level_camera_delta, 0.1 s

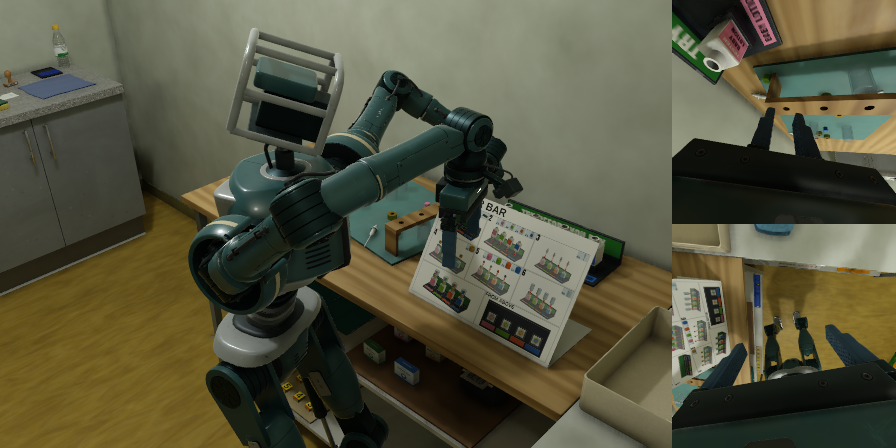R 190 628 1005, 0 100 0, -48 0 -88, 110. L 352 914 1742, -9 82 56, -98 1 -17, 26. Base. Camera 1073, -2 50 87, 100 4 0

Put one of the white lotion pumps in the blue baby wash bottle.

L456504511497456500500
